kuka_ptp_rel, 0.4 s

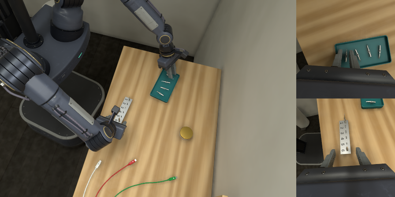R joints 5 43 -12 88 30 61 54, 507 -179 46, -4 63 -77, 100 7 0, 58. L joints -29 54 -41 87 36 28 140, 624 161 33, 40 -10 -91, -25 -97 0, 19. Torso joints 460. Camera 685 -513 988, -10 46 -88, 90 42 12

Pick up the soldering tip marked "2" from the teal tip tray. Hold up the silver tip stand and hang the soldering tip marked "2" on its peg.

R: PTP_REL {A1 -0.01, A2 2.34, A3 0.80, A4 1.65, A5 1.27, A6 -4.34, A7 -1.23}
L: PTP_REL {A1 0.58, A2 0.85, A3 0.97, A4 0.30, A5 0.64, A6 -1.40, A7 -0.54}
